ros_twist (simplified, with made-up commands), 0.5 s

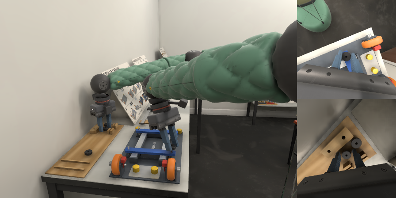R 1025 37 821, 0 0 -100, -49 -87 0, 37. L 696 236 863, -28 19 -94, 57 82 0, 26. Base. Camera 645 860 1218, 19 -94 -29, -98 -19 -3

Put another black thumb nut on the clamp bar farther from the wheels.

right_twist: {linear: {x: -0.002, y: -0.001, z: 0.002}, angular: {x: 0.00, y: 0.00, z: -0.02}}
right_gripper: {position: 0.000}
left_twist: {linear: {x: -0.001, y: 0.000, z: -0.012}, angular: {x: 0.00, y: 0.00, z: 0.00}}
left_gripper: {position: 0.000}
cmd_vel: {linear: {x: 0.000, y: 0.000}, angular: {z: 0.000}}
